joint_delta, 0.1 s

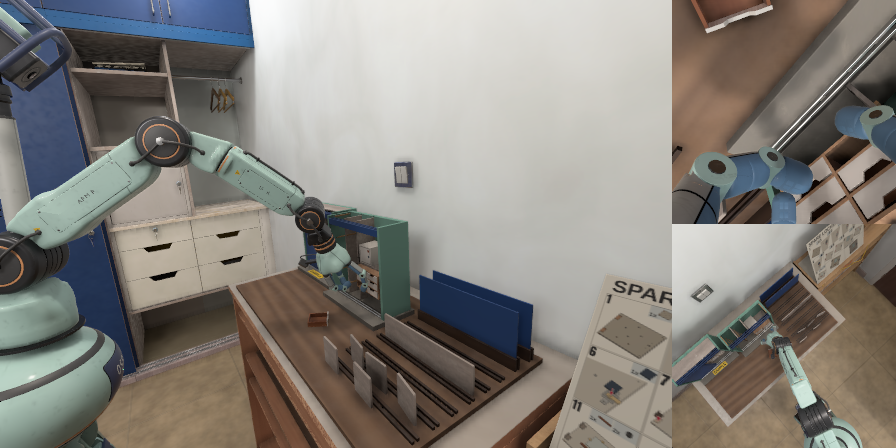R joints 16 47 79 19 31 -42, 670 -160 113, 39 4 -92, 90 18 39, 51, tips 0 10 128, 40 22 147, -39 22 147. Torso joints 319. Base. Camera 258 -852 476, 48 85 -21, 86 -51 -8

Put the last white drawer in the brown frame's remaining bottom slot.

R511514479547549307499t500500499i500501500m500500500
